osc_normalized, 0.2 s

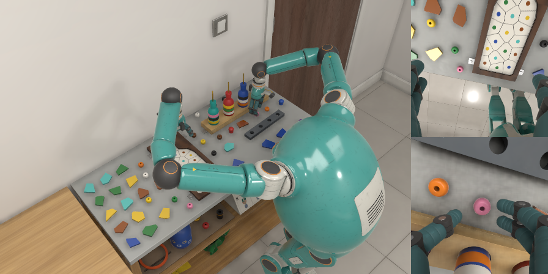R 486 -309 40, 1 0 -100, -19 98 0, 42, tips 0 -30 146, 12 29 146, -12 29 147. L 476 240 252, 0 0 -100, 0 -100 0, 126, tips 0 75 145, 12 -74 147, -12 -74 147. Base. Camera -371 991 1434, 48 -51 -71, -76 -65 -4

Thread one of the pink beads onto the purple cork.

[-0.001, 0.000, -0.046, 0.000, 0.000, 0.000, 0.48, 0.000, 0.031, 0.000, 0.000, -0.031, 0.000, 0.000, -0.034, 0.001, 0.000, 0.000, 0.000, 0.000, 0.000, 0.000, -1.00, 0.000, 0.000, 0.000, 0.000, 0.000, 0.000, 0.000, 0.000, 0.000, 0.000, 0.000, 0.000]
